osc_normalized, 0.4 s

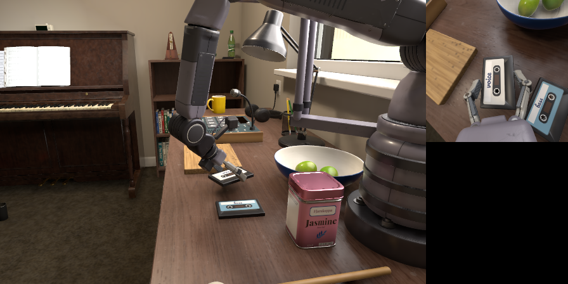R 59 -365 806, -69 5 -72, 8 100 -1, 65. Camera 583 4 1091, -74 -60 -30, -63 78 -1

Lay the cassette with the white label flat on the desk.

[0.418, 0.255, 0.079, 0.009, -0.008, -0.076, -0.06]
